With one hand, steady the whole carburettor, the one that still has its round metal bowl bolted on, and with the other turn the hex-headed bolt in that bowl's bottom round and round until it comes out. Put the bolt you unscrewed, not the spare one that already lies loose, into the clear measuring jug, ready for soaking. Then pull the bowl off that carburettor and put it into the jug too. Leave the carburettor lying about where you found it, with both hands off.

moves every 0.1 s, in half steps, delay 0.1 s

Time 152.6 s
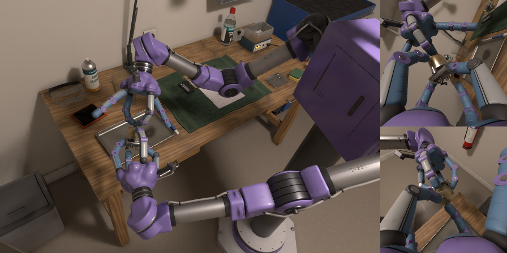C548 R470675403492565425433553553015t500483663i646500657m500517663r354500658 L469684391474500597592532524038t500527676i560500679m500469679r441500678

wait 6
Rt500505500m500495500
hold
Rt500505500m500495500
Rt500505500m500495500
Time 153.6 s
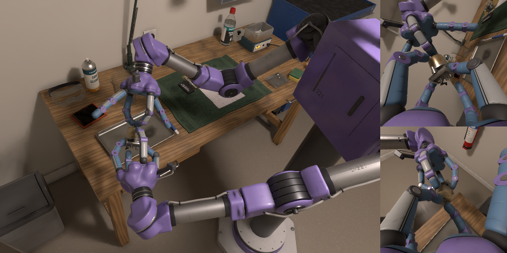C548 R470676402492565425433553553008t500487663i646500657m500514663r354500658 L469684391474500597592532524038t500527676i560500679m500469679r441500678

R500500502t500500499m500495500
Rt500504496i499500501m500493495r501500500
R500500500t500514488i494500505m500481482r503500503
Rt500522480i493500506m500471469r508500506
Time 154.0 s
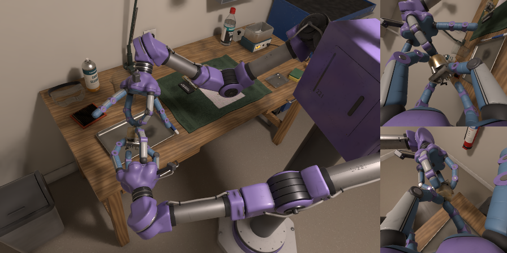C548 R470676403492565425433553553004t500487664i646500657m500510664r355500658 L469684391474500597592532524038t500527676i560500679m500469679r441500678

Rt500524477i492500506m500467464
Rt500525477i492500506m500466463r511500508
Ri492500506r505500504
Ri492500505r502500501
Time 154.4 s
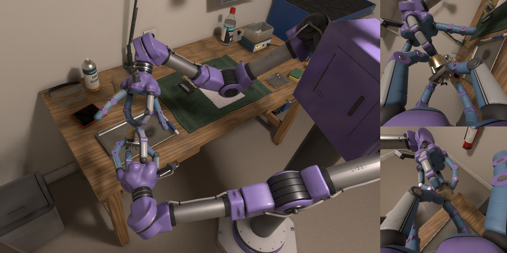C548 R470675403492565425433552553003t500488664i637500665m500511664r368500669 L469684391475500597592532524038t500527676i560500679m500469679r441500678

Ri492500505m500466462
R500502500500500500500i492500505r499500499
R501504496500498502500i492500505r497500498
R501508494i491500505
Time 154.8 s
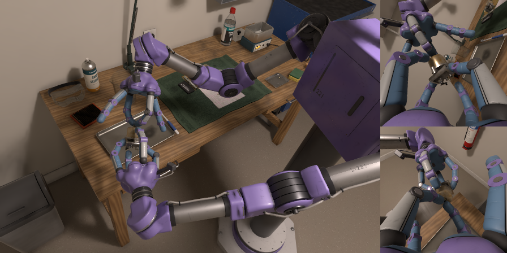C548 R470675403492565425433552552003t500489664i627500671m500511664r375500674 L469684391475500597592532524038t500527676i560500679m499469679r441500678

R502512489501494504500
R503516485502490508500
R504518483502490508500i497500501
R504520483502490508500
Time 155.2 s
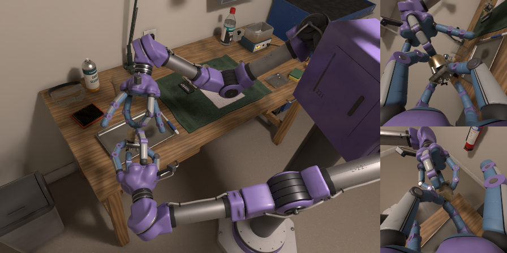C548 R470677401492565425428549550003t500489664i619500676m499511664r374500673 L469685390474501597592532524038t500527676i560500679m499469679r441500678

R505518485501490506500
R505516485501492504500
R505514487500496502500
Ri499500500m499466464
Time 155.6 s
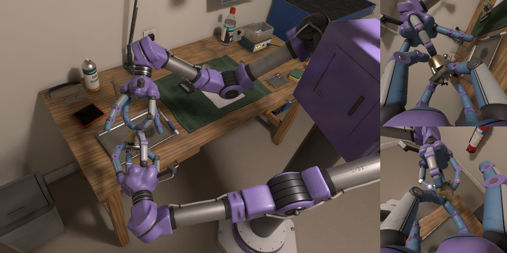C548 R470678400494566425422544545003t500489663i616500677m501511663r374500673 L470686389474501597592532524038t500527675i560500679m498469679r441500678

hold
hold
R503512487498496502500
R504512489500494508500
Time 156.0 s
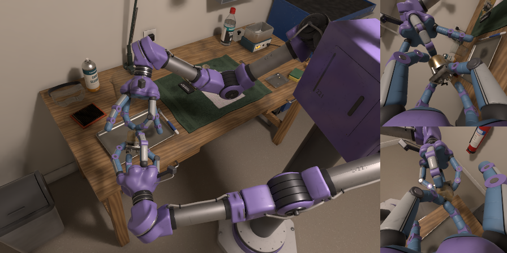C548 R470678400494566425422543545003t500489663i615500677m501511663r374500673 L470686389474501597592532524038t500527675i560500679m498469679r441500678

R506512488500492510500
R506514488500492508500
R503514487501494504500
hold
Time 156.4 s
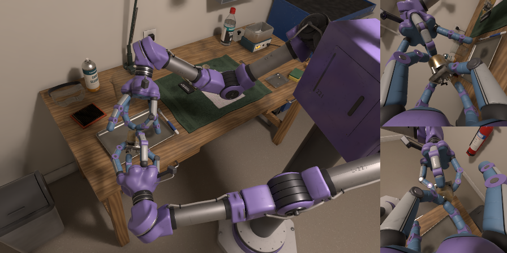C548 R470678400492566425417538541003t500489663i615500677m501511663r374500673 L470686389474501597591532524038t500527675i560500679m499469679r441500678

R504512489500498500500
hold
hold
R505514487500496502500
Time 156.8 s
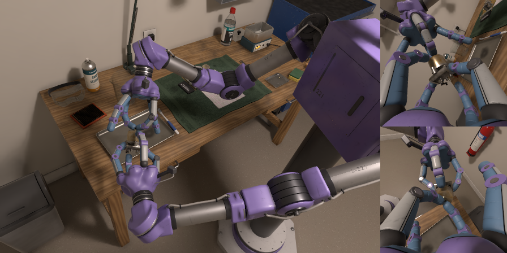C548 R470678400493566425416537541003t500489663i615500677m501511664r374500673 L470686389474501597591533524038t500527675i560500679m499469679r441500678

R506514488499494506500
R506514488500492508500
R506514488501492506500
R506514488501494504500
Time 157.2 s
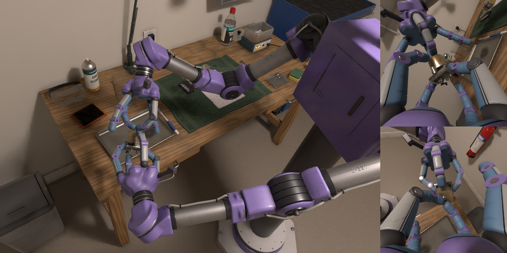C548 R470678400492566425414534539003t500489663i615500677m500512664r374500673 L470686389474501597591533524038t500527675i560500679m500469679r441500678

hold
hold
hold
R502510491
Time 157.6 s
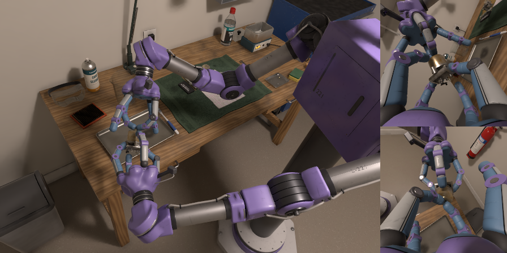C548 R471678400492566425413532537003t500489663i615500677m500512664r374500673 L470686389474501597591533524038t500527676i560500679m500469679r441500678

R501504496
R500500500
R499498504498500500500
R499496504
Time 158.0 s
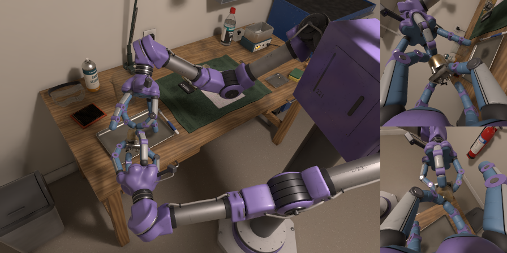C548 R470677401492566425413532537003t500489663i615500677m500512664r374500673 L469685389474500597591533524038t500527676i560500679m500469679r441500678

R497494505500500502500
R499494504
R498496502
hold
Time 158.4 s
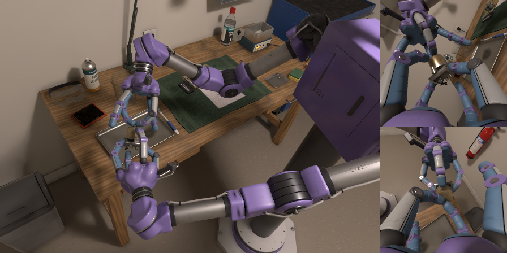C548 R470676403491566425413532538003t500489664i615500677m500511664r374500673 L469684391474500597591532525038t500527676i560500679m501469679r441500678

hold
hold
Rt500519483m500472473r498500499
Rt500507495m500489492r499500499
Rt500499500m500501500r501500500
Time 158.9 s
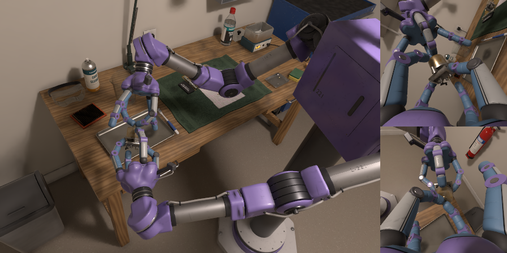C548 R470676403492566425413532538003t500489664i615500677m500511664r374500673 L469684391474500597591532525038t500527676i560500679m500469679r441500678

Rt500497500m500503500r501500500
Rt500494500m500506500
Rt500494500i514500493m500507500r489500493
Rt500496499i521500489m500504499r486500490
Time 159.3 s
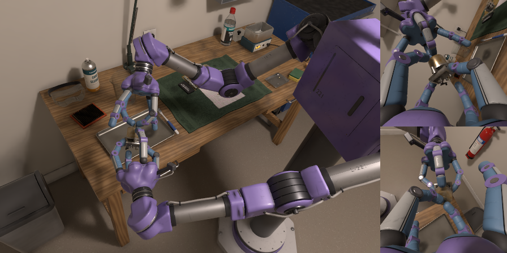C548 R470676402491565425413531537009t500486664i615500677m500514664r375500673 L469684391474500597592532525038t500527676i560500679m500469679r441500678

Rt500499499i517500490r487500490
R500500502500502498500i516500489r491500492
R500498502497510488500i512500491r490500491
R500498502497520476500
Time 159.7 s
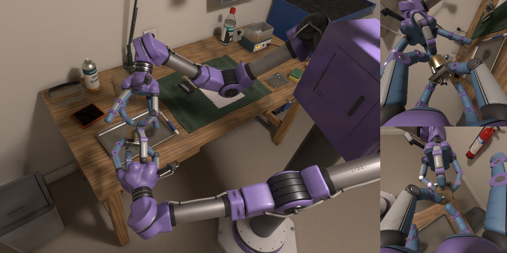C548 R470676403491565425413532538016t500482663i637500665m500518663r364500666 L469684391474500597592532524038t500527676i560500679m500469679r441500678

R500498502496528466500i503500497r493500494
R500498502496532464500r493500494
R500498502497528468500i502500498
R500498502499520476500i504500496
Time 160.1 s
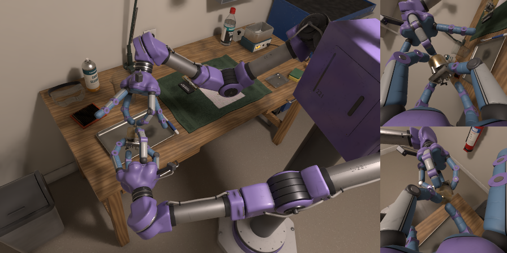C548 R470675403492565424431551551016t500482663i643500660m500518663r358500662 L469684391474500597592532524038t500527676i560500679m500469679r441500678

R498498502498514484500
R500498500498510490500
Ri505500496
R500500500
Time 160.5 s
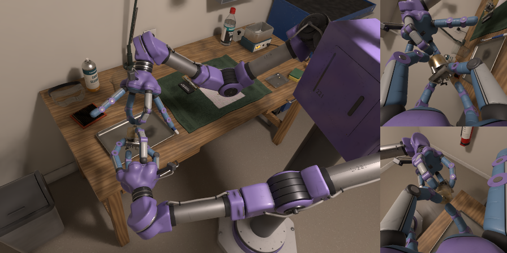C548 R470675403491565424445560558016t500482663i643500660m500518663r355500659 L469684391474500597592532524038t500527676i560500679m500469679r441500678

Ri503500498
hold
hold
R500502498500498500500
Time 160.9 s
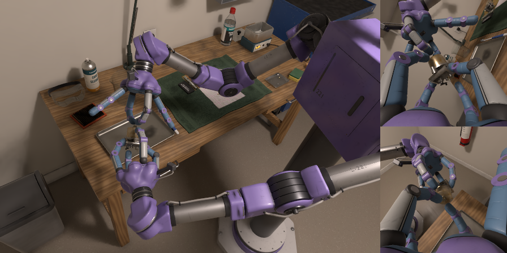C548 R470675403491565424445560558016t500482663i647500657m500518663r355500659 L469684391474500597592532524038t500527676i560500679m500469679r441500678

R499504496
R499504496500498500500
R499502496
hold
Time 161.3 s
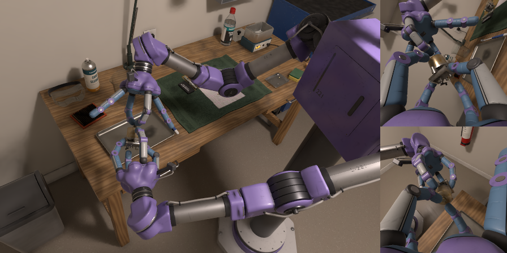C548 R470675403492565424445560557016t500482663i645500659m500518663r355500659 L469684391474500597592532524038t500527676i560500679m500469679r441500678

hold
R500500500
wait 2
Rt500505500m500495500
hold
Rt500505500m500495500
